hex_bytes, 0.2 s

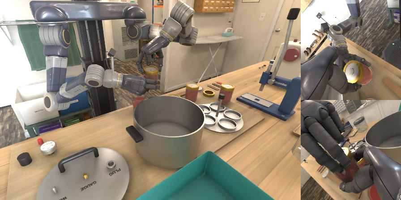R 4 288 657, 62 34 71, 75 0 -66, 61, tips 17 7 125, 24 82 125, 6 83 125, -10 42 56, -22 42 51. L 2 227 656, 0 100 1, 98 0 21, 57, tips 9 -10 124, 25 -82 125, 7 -83 126, -10 -43 56, -22 -42 51. Base. Camera 450, 0 50 86, 100 0 0

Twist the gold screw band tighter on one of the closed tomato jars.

80C80479E8008008004D37F97D58008028348008008338028008008008008008008008008008008008008F782B8168068027F0800800800800800800800800800800800800800
